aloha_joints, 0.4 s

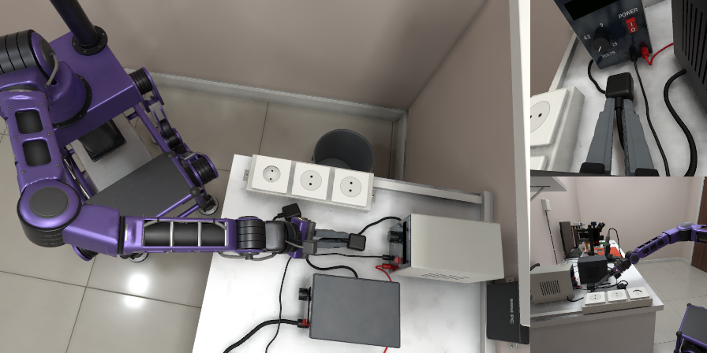R joints -162 -82 -113 80 -74 10 -154, 684 361 36, 44 73 -51, 61 -67 -42, 9. Torso joints 20. Camera 707 129 934, -26 19 -95, 58 82 0
[-2.828, -1.430, -1.967, 1.395, -1.286, 0.181, -2.695, 0.12, 0.020]

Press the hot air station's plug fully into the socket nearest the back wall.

[-2.814, -1.296, -1.986, 1.479, -1.215, 0.157, -2.650, 0.00, 0.019]
